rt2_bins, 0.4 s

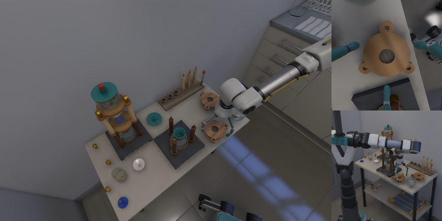R 340 -434 65, 0 1 -100, -16 99 1, 130, tips 0 -71 200, 62 36 200, -62 36 200. Base. Camera 395 33 835, 26 -50 -83, -92 -40 -4

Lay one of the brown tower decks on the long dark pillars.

0 128 127 123 128 128 128 65 128 128 128 128 128 128 128 128 128 128 128 128
